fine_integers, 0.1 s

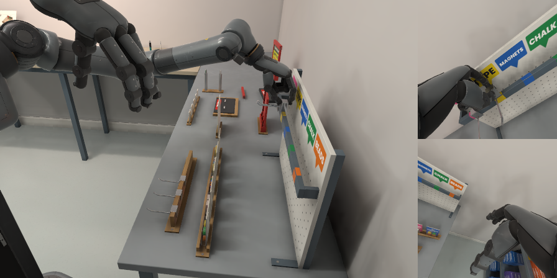R 540 22 486, 0 0 -100, 100 0 0, 96, tips 17 -13 122, 29 106 123, 6 107 125, -18 107 121. L 698 522 289, 17 2 -99, -94 -29 -17, 0, tips 28 -49 119, 26 -79 125, 6 -35 77, -12 -33 68. Base. Camera 809 -277 638, -32 78 -53, 92 39 1
53983,2244,48611,-22201,-22216,14,9600,1682,-1273,12192,2906,10597,12349,560,10700,12461,-1797,10679,12108,69814,52189,28904,-24202,18009,-1841,0,2772,-4866,11919,2641,-7850,12506,560,-3472,7668,-1243,-3304,6760,0,0,0

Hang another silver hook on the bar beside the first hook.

53970,2247,48618,-22196,-22223,11,9600,1682,-1267,12195,2905,10593,12350,560,10697,12462,-1797,10676,12109,69867,52300,28332,-23961,18004,-2228,2,2794,-5114,11800,2662,-7666,12482,560,-3533,7655,-1291,-3368,6833,12,1,1
